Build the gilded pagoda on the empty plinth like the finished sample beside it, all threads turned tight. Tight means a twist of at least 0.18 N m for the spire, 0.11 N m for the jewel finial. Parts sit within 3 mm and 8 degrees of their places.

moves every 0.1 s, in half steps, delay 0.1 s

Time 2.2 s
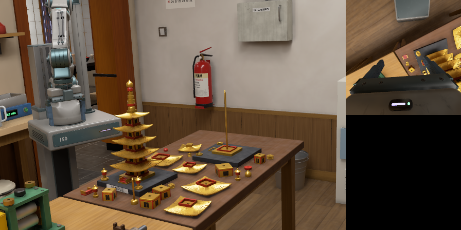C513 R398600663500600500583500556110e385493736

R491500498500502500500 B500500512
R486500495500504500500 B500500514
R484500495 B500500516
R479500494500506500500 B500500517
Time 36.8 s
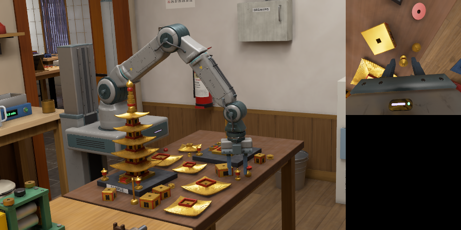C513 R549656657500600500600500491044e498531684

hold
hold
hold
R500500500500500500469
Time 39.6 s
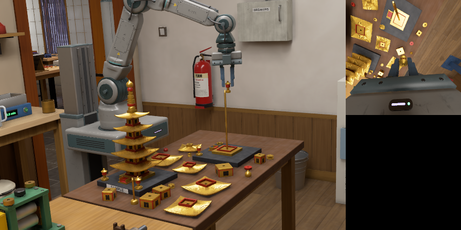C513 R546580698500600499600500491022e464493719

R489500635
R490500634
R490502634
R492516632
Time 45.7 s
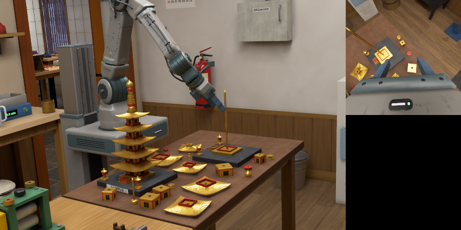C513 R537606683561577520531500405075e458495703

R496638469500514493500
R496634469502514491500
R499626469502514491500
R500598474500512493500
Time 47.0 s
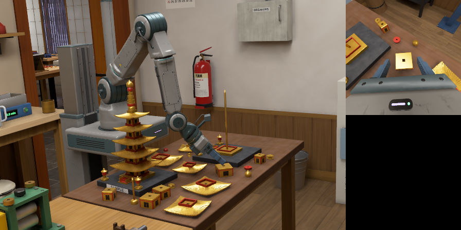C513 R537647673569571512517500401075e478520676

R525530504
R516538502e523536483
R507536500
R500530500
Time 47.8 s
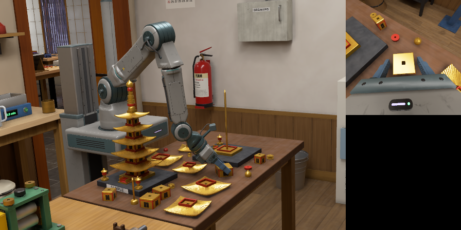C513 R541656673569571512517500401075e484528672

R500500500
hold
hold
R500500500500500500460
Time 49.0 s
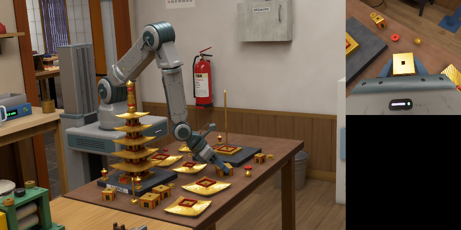C513 R541655673569571512517500401056e484527673

R499434517500492500500
R499414534501482498500
R497398550500472500500
R497392563500466500500
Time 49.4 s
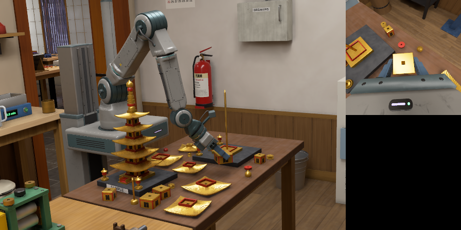C513 R541639680568571519527500404056e475514680

R498388569500462500500
R498388572501462498500
R498388572501462498500
R498388572500462500500
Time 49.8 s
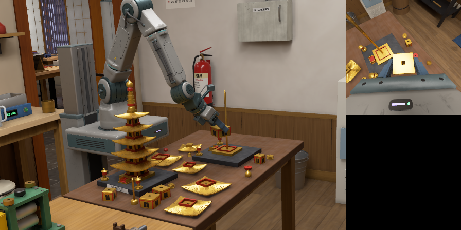C513 R540616694561571536552499414056e463499695

R499388570502460501500
R499388570502462501500
R497394566503464500500
R498402562501466498500
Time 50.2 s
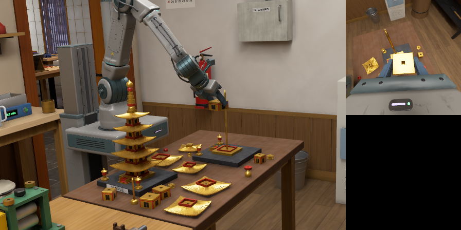C513 R539593708549571551572500431056e454492711

R499424547501474498500
R500450530500482500500
R499476514
hold
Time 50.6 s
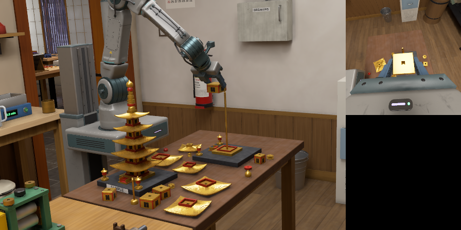C513 R539582716541571557581500442056e450490716

hold
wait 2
R509500512
R519500525
R533500543500498500500
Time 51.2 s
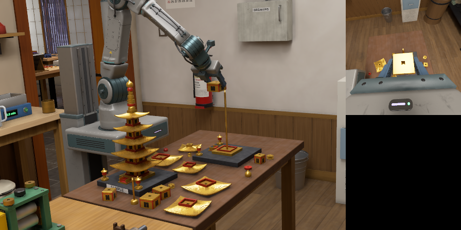C513 R540582717541571557581500442056e451490716

R540500553
R537502551
R526506538
R513508520
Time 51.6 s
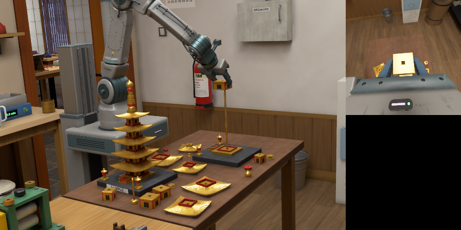C513 R547582727540571557582500443056e455491716

R505512506
R500526500
R498544499
R498574499
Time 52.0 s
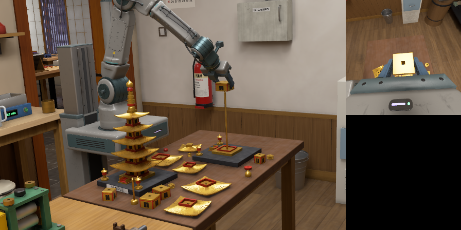C513 R548586729541571557582500442056e458492714

R500598500
R500614500
R500618500
R497618500
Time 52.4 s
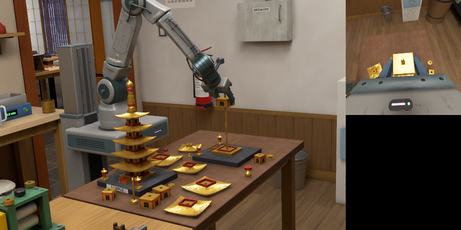C513 R549607729541571558582500442056e470499703

R497616500
R498614499
R497614500
R497604500
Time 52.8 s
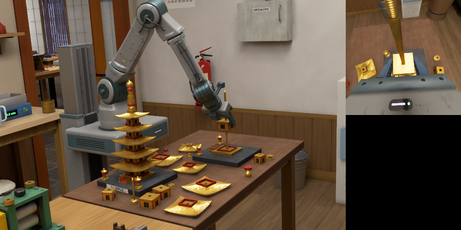C513 R549631728542571557581499442056e484514689

R497588500
R497560500502498501500
R499536502
R499516502
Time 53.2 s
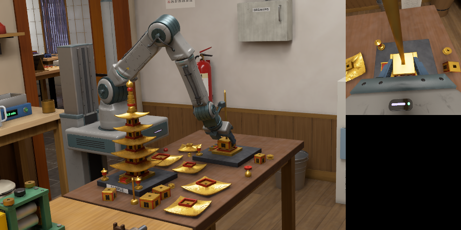C513 R549647728541570558582500442056e491526681

hold
R497504500499500502500
hold
hold
R497504500499500502521
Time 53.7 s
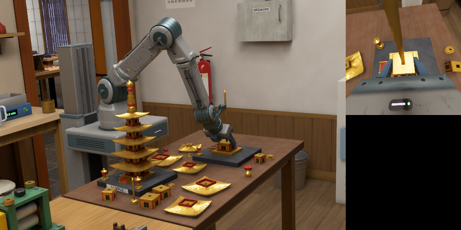C513 R549648728541570558581500442056e491526681

hold
hold
hold
hold
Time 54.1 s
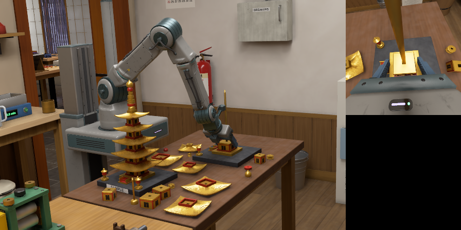C513 R548649729541571558581500442077e491526681

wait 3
R500498500
hold
hold
R501500498
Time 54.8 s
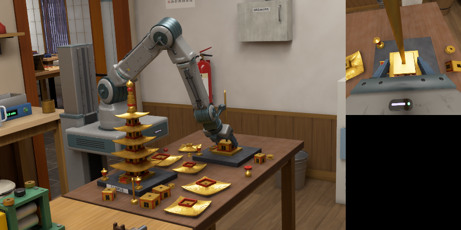C513 R548648729541571558581500442077e491526681

hold
hold
R490488487
R478474473500498500500
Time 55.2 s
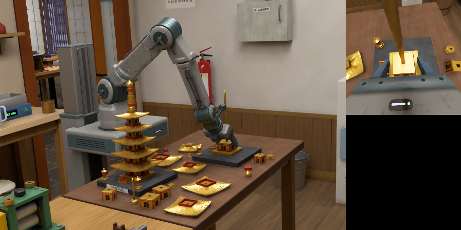C513 R548648728541571558582500442077e490525681

R456458461500488500500
R440452464500474500500
R416458478500452500500
R397466496502430501500
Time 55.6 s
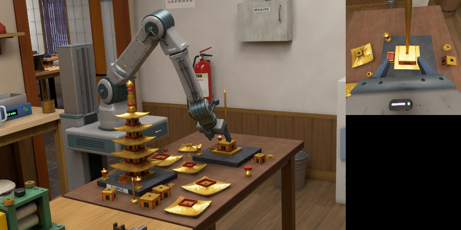C513 R536639721530571564591499458077e483516684

R387474506502418501500
R387480506502414501500
R385492505502414501500
R386504503500414500497
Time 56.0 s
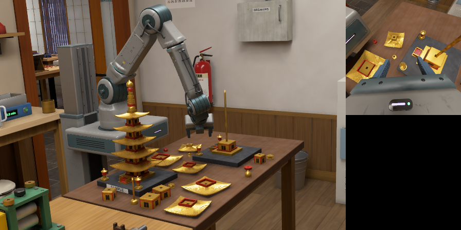C513 R513635722490571570599500515077e483513689

R385520505500414500500
R386532503499414502500
R389540503500416503500
R398542502502422501500
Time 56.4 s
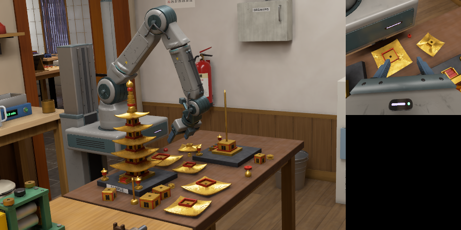C513 R489640722453571552574500567074e489515694

R420534502500440500500
R449522501500460500500
R474510500500480500500
R490504500500492500500
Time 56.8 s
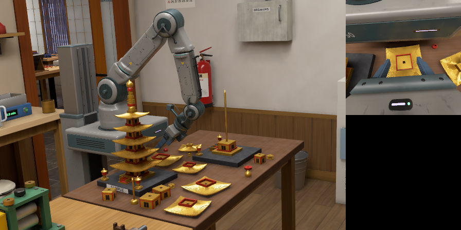C513 R477646722439571535550500587074e494518698

hold
R502500501
hold
hold
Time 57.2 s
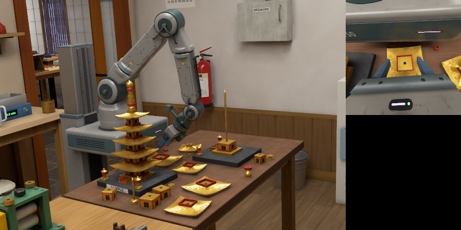C513 R477646722439571535549500587074e495518698

hold
R499502502
hold
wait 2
R492518507
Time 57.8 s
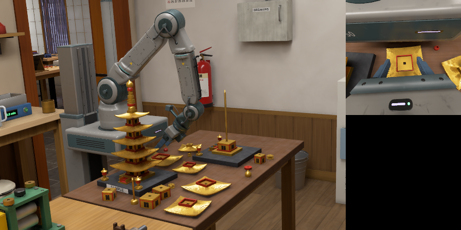C513 R477646722439571535549500587074e495518698

R486538512
R486550512
R490546507
R495528504
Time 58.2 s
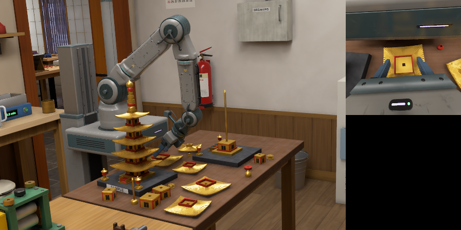C513 R475655725438571535549500587074e501526696

hold
R501500498
R501500498500500500491
hold
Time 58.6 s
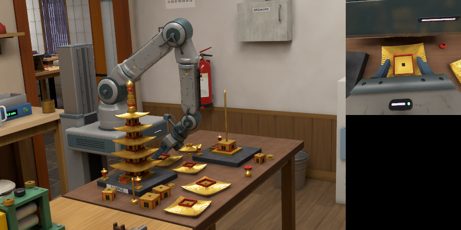C513 R475656725439571535549500587070e502527696

hold
hold
R500500500500500500460
R500500500500500500460
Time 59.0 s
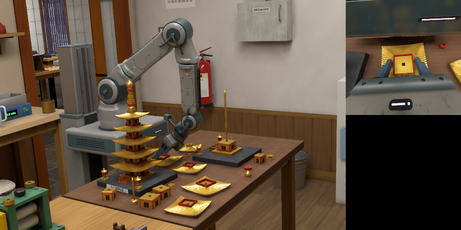C513 R475656725438571535549500587057e502527696

R499500502500500500490
R500500500500500500490
R500500500500500500490
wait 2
R498482499
R505464491
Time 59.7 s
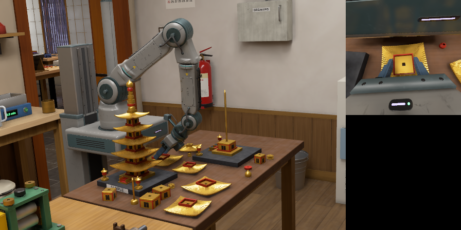C513 R475656725438571535549500587057e501526696

R523458460500504500500
R545464426500506500500
R561470401500508500500
R568468396500508500500
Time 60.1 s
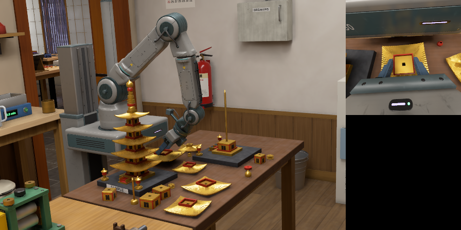C513 R481648714440571536552500586057e494520693

R570446412500508500500
R570418432500506500500
R565394462
R559382482499502502500
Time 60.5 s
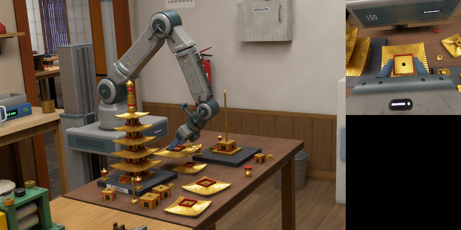C513 R495635697442571539556500583057e488515693

R556378496
R553376500
R553374500502500501500
R554374501
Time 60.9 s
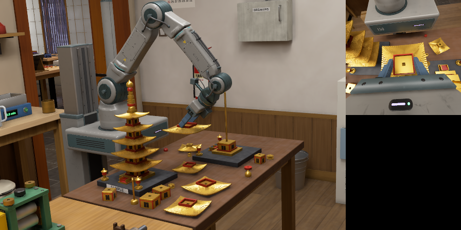C513 R507609696442571539556500583057e481506700

R561380509502502501500
R570392524
R582418548500502500500
R587444564500502500500
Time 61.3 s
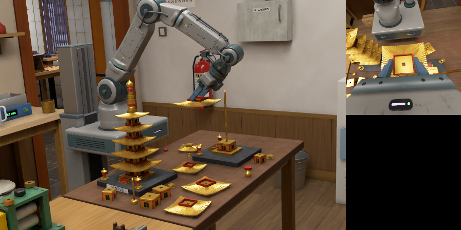C513 R520585698442571540557500582057e481505704

R571474562
R549492545
R522502524
R508502509
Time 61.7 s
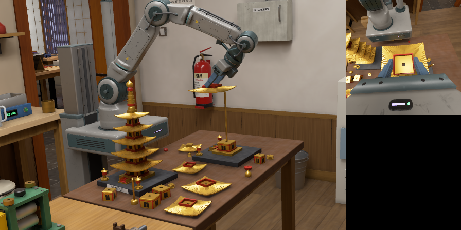C513 R533580709442571540557500582057e487508707

hold
R500500500
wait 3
R498500499
hold
hold
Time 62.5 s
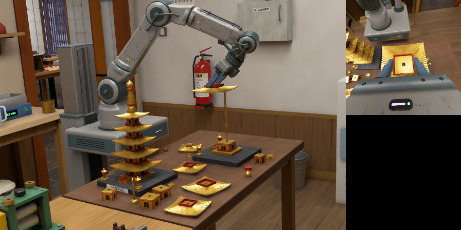C513 R533580710442571541558500582057e487508707

hold
R512498517
R525498537500502500500
R542500560
R549502571
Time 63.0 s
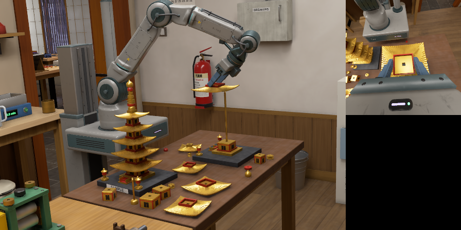C513 R536580714443571541558500581057e490509709

R546504568
R535508552
R518510529
R505512509
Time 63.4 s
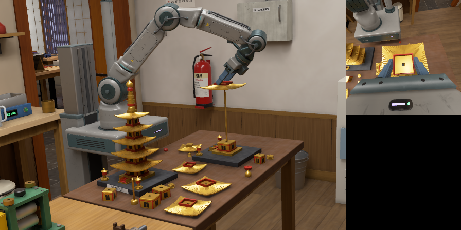C513 R545582727442571541558500581057e495513712

R500522500
R500538500
R500564500
R501588498
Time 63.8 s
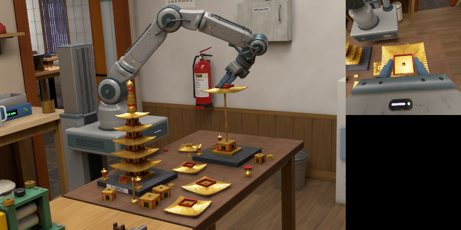C513 R545588728443571541558500581057e497515712

R500602497
R500606500
R499604502
R500604500
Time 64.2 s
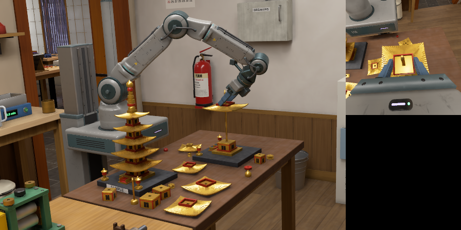C513 R545609728442571541558500581057e504523710

R500606497
R500604497
R498590499
R500572500
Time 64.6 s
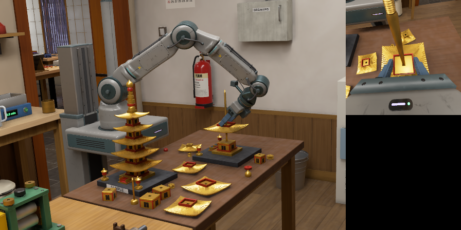C513 R545630727442571541558500581057e511534708

R500548500
R500530500
R500514500
hold
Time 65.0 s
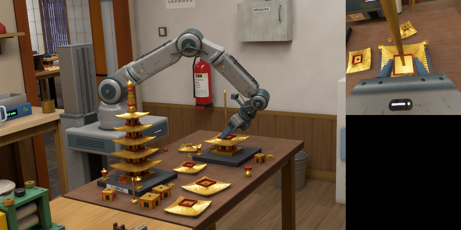C513 R545640728443571541558500581057e514538707

hold
R500500500500500500517
hold
hold
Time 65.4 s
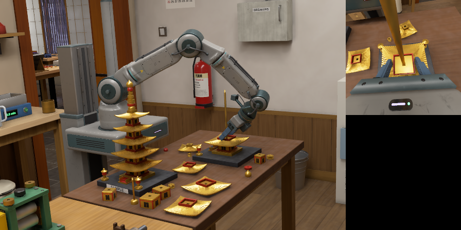C513 R545640728443571541559500581074e514539708

hold
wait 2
R513488490
R525474477500498500500
R527462455500492500500
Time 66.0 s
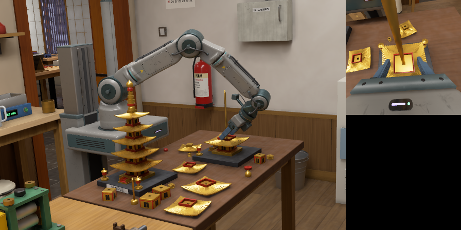C513 R548637725442571541558500581074e514539707

R513460434500484497500
R474468409498470496500
R435478392496456495500
R412484384498450493500e458448473
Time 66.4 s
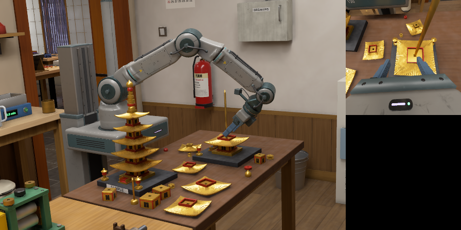C513 R543631708438573528541500591074e511535704

R411486383498448493500e452444473
R412486382498448493500
R413488383498446493497
R413490383499446492500
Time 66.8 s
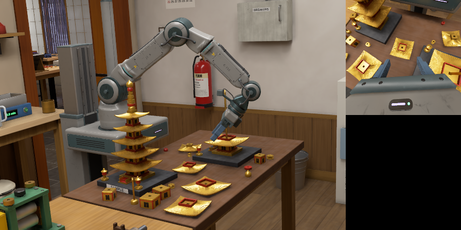C513 R526628684436577504506500600073e500524699

R413496383499448492500
R415506384500448493500
R415516387500448493500
R417526388502450494500
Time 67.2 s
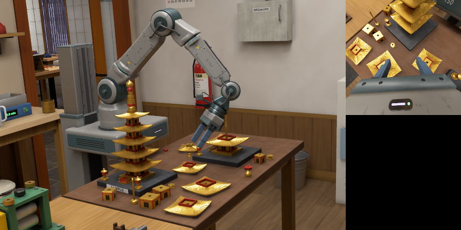C513 R508629660443580482470500595071e489515694

R420532391503450492500
R422538392503450492500
R421540393503452492500
R421540393505452494500
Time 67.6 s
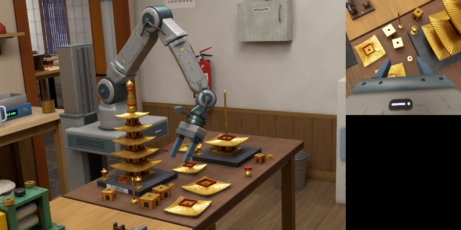C513 R492637638456583466439500579071e481513687

R422540395505452494500
R426540400504454495500e465514450
R431538406504456495500e468520450
R445530427505466496500e478518460
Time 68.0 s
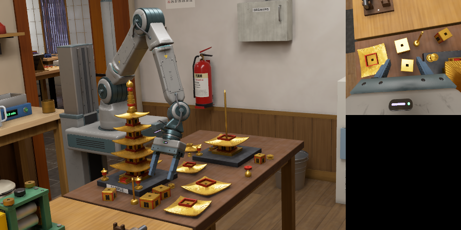C513 R476645616471586457417500555071e474516677

R464518452502478497500e487512475
R486508476501490498500e497508488
Re500504497
hold
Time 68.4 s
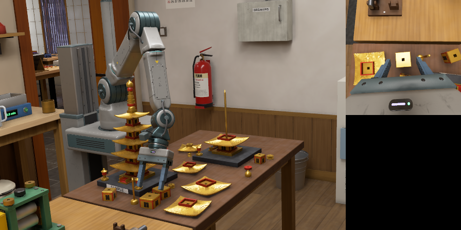C513 R472647610477587456411500546071e473518674

hold
hold
R498500499
R496506495
R494516488
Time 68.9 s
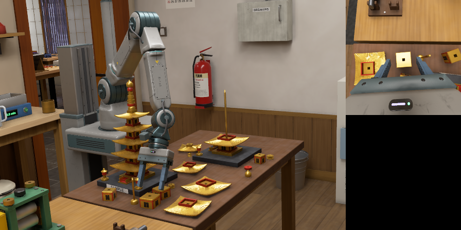C513 R472647610477587456411500546071e473518674

R494526488
R496536489
R499536494
R498534499
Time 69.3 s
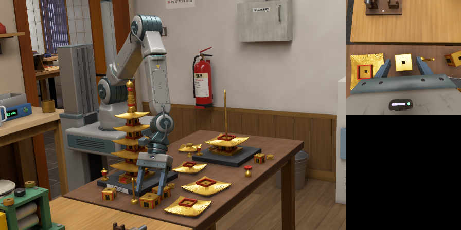C513 R470653607477587456411500546071e476523670

R500522500
R500510500
hold
hold
